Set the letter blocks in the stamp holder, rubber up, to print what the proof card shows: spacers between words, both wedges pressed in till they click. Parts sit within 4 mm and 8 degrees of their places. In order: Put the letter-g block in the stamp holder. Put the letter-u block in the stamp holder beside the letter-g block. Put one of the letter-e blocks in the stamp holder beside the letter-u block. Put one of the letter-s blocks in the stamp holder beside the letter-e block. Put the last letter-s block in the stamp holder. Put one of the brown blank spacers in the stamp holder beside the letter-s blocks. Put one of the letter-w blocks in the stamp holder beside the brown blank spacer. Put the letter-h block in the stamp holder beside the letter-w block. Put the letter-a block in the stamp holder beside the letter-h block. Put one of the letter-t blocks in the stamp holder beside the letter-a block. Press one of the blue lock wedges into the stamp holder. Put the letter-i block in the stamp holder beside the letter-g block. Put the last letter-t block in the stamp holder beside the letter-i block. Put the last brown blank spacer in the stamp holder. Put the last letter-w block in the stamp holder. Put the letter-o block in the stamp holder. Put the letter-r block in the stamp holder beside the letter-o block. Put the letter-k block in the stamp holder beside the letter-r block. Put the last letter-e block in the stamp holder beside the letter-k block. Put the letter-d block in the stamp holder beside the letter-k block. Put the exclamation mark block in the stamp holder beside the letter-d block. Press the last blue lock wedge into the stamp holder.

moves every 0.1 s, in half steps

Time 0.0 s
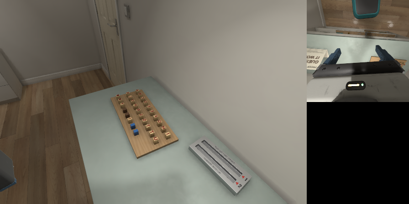C540 R455563262500600500437500578110e367482245

hold
B504500503
B514500510
B526500520
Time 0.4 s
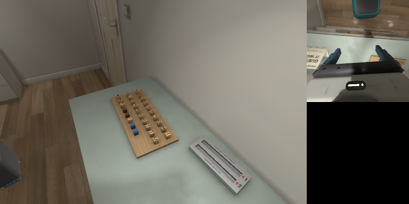C540 R457563265500600500437500577110e369482246

B533501529
B533500532
B525500529
hold
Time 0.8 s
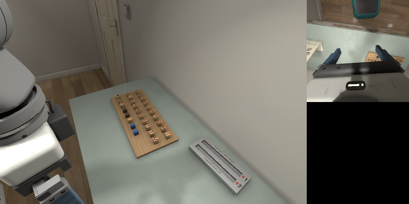C540 R465563278499600500432500574110e377482255

hold
hold
hold
hold
